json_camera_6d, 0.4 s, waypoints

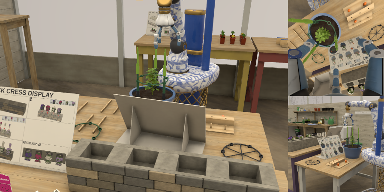R 106 -269 1467, 3 92 38, 35 35 -87, 123, tips 0 -69 147, 61 35 147, -60 35 147. Base. Camera 769, 0 -92 -39
{"arm": {"position": [0.106, -0.269, 1.467], "rotation": [0.937, -0.160, 0.309, 0.347, 0.347, -0.872], "gripper": 0.123, "thumb": [0.000, -0.069, 0.147], "index": [0.061, 0.035, 0.147], "middle": [-0.060, 0.035, 0.147]}, "base": [0.000, 0.000, 0.000]}

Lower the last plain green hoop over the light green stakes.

{"arm": {"position": [0.106, -0.269, 1.467], "rotation": [0.937, -0.160, 0.309, 0.347, 0.346, -0.872], "gripper": 0.142, "thumb": [0.000, -0.096, 0.137], "index": [0.086, 0.050, 0.135], "middle": [-0.086, 0.050, 0.136]}, "base": [0.000, 0.000, 0.000]}
